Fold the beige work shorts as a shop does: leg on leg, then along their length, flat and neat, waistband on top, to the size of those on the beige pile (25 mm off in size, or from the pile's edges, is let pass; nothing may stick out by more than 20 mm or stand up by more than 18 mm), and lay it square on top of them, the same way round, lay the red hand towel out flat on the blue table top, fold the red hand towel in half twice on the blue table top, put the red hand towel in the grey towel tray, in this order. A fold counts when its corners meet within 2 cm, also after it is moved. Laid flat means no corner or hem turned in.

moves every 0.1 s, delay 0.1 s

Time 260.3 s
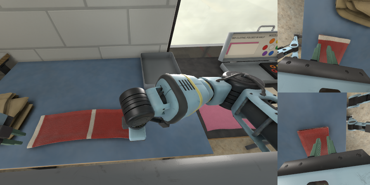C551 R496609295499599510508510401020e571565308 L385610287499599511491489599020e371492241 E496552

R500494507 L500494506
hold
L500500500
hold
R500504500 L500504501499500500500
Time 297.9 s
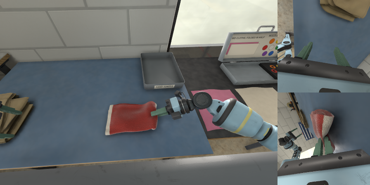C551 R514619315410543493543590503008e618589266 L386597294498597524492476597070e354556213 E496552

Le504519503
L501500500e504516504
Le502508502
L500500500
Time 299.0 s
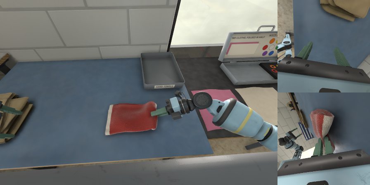C551 R514619315410543493543590503008e618589266 L386597295498597524492476597070e355561214 E496552

L501505503499501497500e502508502
L501507505499501497500e502509503
L502508506500501496500e503511504
L504510507499502495500e504514505
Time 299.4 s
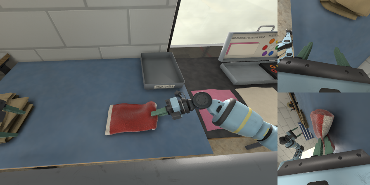C551 R514619316410543493543590503008e618589266 L387599296503597522491478597070e356565215 E496552

L505511509499503495500e505516508
L507511511499503494500e505515510
L510514512499504494500e506518512
L512513515500505494500e508518515
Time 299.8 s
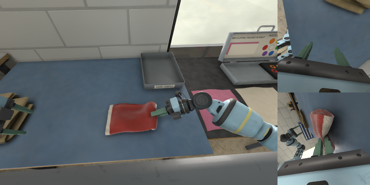C551 R514619315410543493543590503008e618589266 L389604300512597520494480598070e358571218 E496552

L515513517500506493500e509518518
L519513519499508493500e509517521
L522513520499509493500
L525511522500510494500
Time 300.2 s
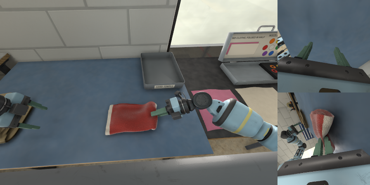C551 R514619315410543493543590503008e618589266 L398611309525595517504482598070e362580229 E496552

L528510523500511495500e512513529
L531508525500512495500e513509532
L533506525501513496500e514506534
L534504525501514497500e515504535
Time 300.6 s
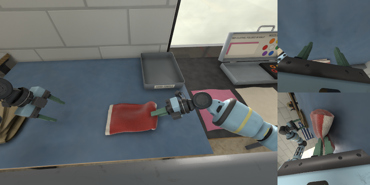C551 R514619316410543493543590503008e618589266 L410614319534593511520481596070e368585243 E496552

L534502525501514498500e515501537
L534499525501515500500e515496538
L533497523502515501500e516493537
L532495522502515502500e516490535
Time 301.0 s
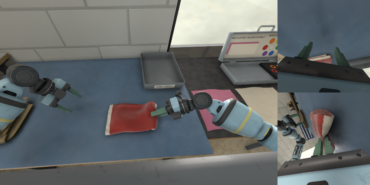C551 R514619315410543493543590503008e618589266 L423615328537593505538480590070e373584255 E496552

L530495521502514503500e516487534
L527493520502514505500e516484533
L524492519503513505500e516482530
L521491517503513506500e515481528
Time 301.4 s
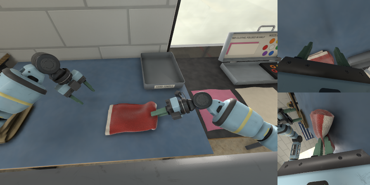C551 R514619315410543493543590503008e618589266 L436612337532595500557481580070e381579270 E496552

L517491516502512507500e514480525
L514490515502510507500e514480523
L512489514503509506500e513480519
L510491512503508506500e511481516
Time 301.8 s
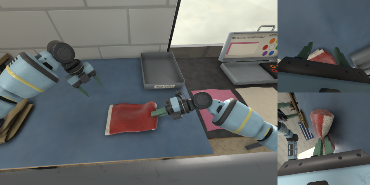C551 R514619316410543493543590503008e618589266 L443608345522598499573485567070e388568283 E496552

L507491511503507506500e510482514
L505492510502506506500e509484512
L504493508502505505500e508487510
L503495506501503504500e506490507
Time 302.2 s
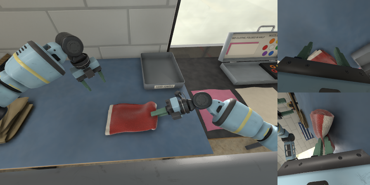C551 R514619315410543493543590503008e618589266 L446604349513599500580489559070e392561289 E496552

L502495505501502503500e504492504
hold
L500499501
hold
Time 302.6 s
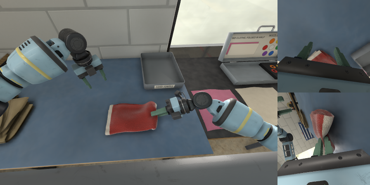C551 R514619316410543493543590503008e618589266 L446603350511599501581491557070e394559290 E496552

hold
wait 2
L501505501500502500504
L503511503500504501510
L505515504501506501500
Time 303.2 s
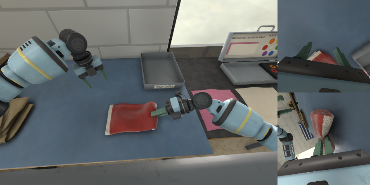C551 R514619316410543493543590503008e618589266 L447605351510599500583491555080e395560291 E496552

L507517505501507501507
L507520505501507501500
L507522506501507501508
L507522506501508501500
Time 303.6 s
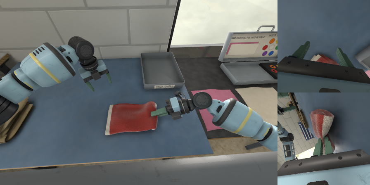C551 R514619316410543493543590503008e618589266 L450613353509600501588492546095e399563292 E496552

L507521506501508501506
L507520506501507501500
L506518505501506501504
L505516504500506501500
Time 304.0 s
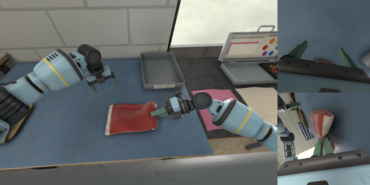C551 R514619316410543493543590503008e618589266 L453622356507600501593493536105e404566293 E496552

L504513504500505501500
L503507502
hold
hold
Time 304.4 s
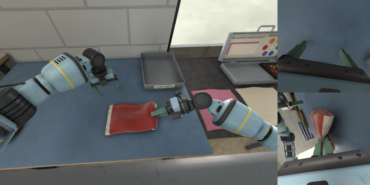C551 R514619316410543493543590503008e618589266 L454625357507600500595494532105e406567294 E496552

hold
L503500494500502500500
L507499488500503501500
L510499483501504501500
L511498481501505501500
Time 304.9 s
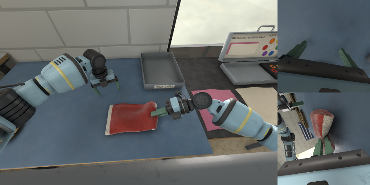C551 R514619316410543493543590503008e618589266 L455625354506600500595494530105e405568293 E496552

L510498482500505502500e495498499
L509498485500504502500
L505499492
L502500497499501500500
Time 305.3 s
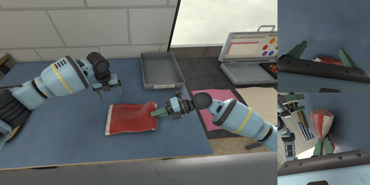C551 R514619315410543493543590503008e618589266 L460624347504600501597496523105e403567292 E496552

hold
L500500500
hold
L498499498500497500500
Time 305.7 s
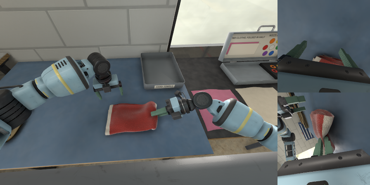C551 R514619315410543493543590503008e618589266 L460624346504600500597496522105e403567292 E496552

L495497497500493500497
L493496496500491501500
L493496495500490501500
L493496493500488501500
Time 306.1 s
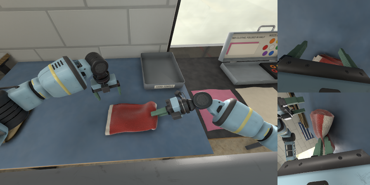C551 R514619315410543493543590503008e618589266 L458623345503600501595497532102e401567291 E496552

L493496493499487501500
L493496492499486501500
L493497491499485501496
L494498490499484501500
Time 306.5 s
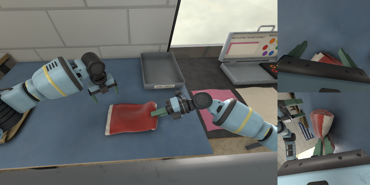C551 R514619315410543493543590503008e618589266 L455621341501600501586499550102e398568290 E496552

L496498489499484501500
L496499488500483501500
L497500488500483500497
L498501486500483500500
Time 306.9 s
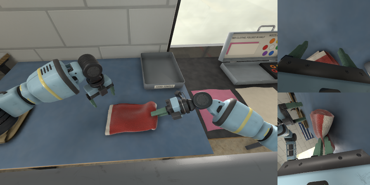C551 R514619315410543493543590503008e618589266 L453621337500600501571499570095e394569287 E496552

L498501485499482500500
L498501485499482500500
L499500485500482500500
L499501484500482500500
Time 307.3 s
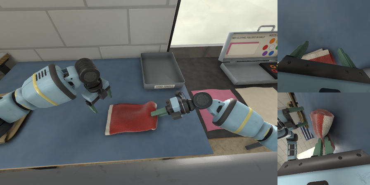C551 R514619315410543493543590503008e618589266 L452621329500600501547499588095e391572283 E496552

L500501484500483500497
L501501484499483500500
L501501485499484500500e496502495
L502502486499484500500e497502496
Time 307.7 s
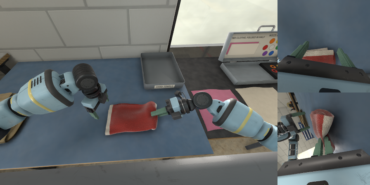C551 R514619315410543493543590503008e618589266 L452621324500600500526500596092e389574281 E496552

L503504486498485500500
L504506486498486500500
L505505488498487500500
L505505489498488501500
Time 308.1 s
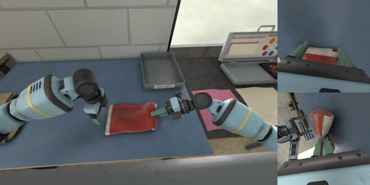C551 R514619315410543493543590503008e618589266 L454623318500600498505502600092e388575279 E496552

L505505490499489501500
L505504491499490500500
L504504492499492500500
L503502495
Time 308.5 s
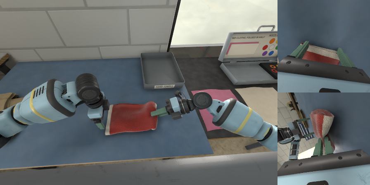C551 R514619315410543493543590503008e618589266 L456625313500600497487503599092e389579278 E496552

L501501498500499500500
hold
hold
L501503501
L502506501
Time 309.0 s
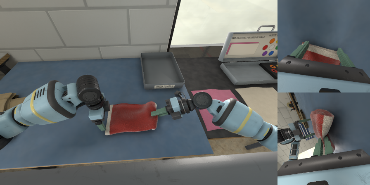C551 R514619316410543493543590503008e618589266 L456625313500600497486503599092e389579278 E496552

L503507501
L503506501
L502504500
hold
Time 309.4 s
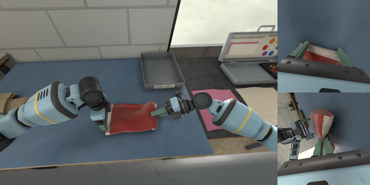C551 R514619315410543493543590503008e618589266 L457628313500600497486503599092e390580278 E496552

hold
hold
L500501500
L500502500
L500503500
